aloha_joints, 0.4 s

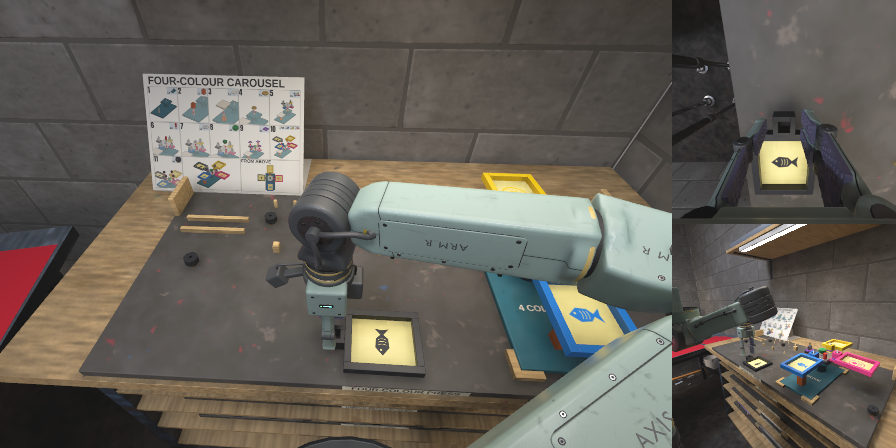R joints 68 107 -80 142 -71 83 -15, 516 33 69, 0 0 -100, 100 0 0, 43. Torso joints 618. Base. Camera 239 6 553, 73 5 -68, 7 -100 0
[1.180, 1.874, -1.392, 2.476, -1.247, 1.444, -0.270, 0.36, 0.618, 0.000, 0.000, 0.000]

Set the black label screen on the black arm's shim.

[1.171, 1.858, -1.451, 2.487, -1.304, 1.417, -0.259, 0.36, 0.618, 0.000, 0.000, 0.000]
